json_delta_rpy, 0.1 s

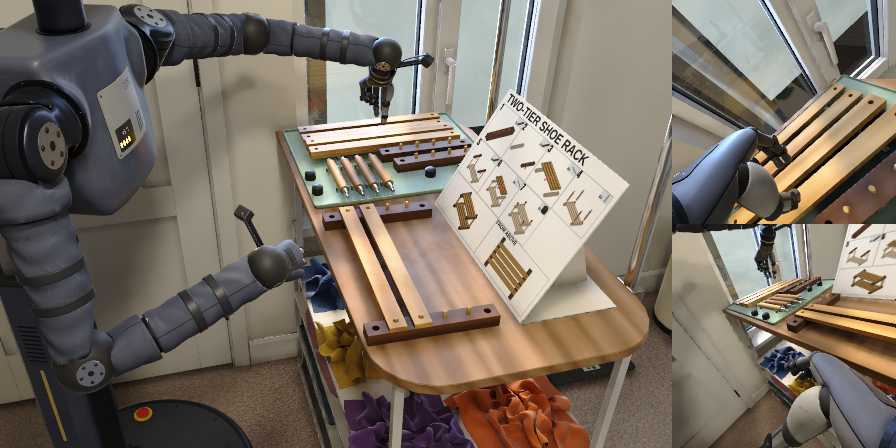R 311 87 10, -57 47 -68, 66 75 -4, 96, tips 15 -12 123, 21 106 124, 4 106 125, -13 107 122, -28 104 102. L 507 624 100, 0 0 -100, 24 -97 0, 36, tips 15 -21 124, 23 -72 126, 6 -73 126, -10 -40 66, -21 -39 60. Base. Camera 587 -968 806, -10 83 -55, 99 12 -1

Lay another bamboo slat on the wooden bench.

{"left": {"position": {"x": -1.7, "y": 9.7, "z": -6.9}, "rotation": {"roll": -0.4, "pitch": -0.1, "yaw": 1.8}, "grip": 0.37}}
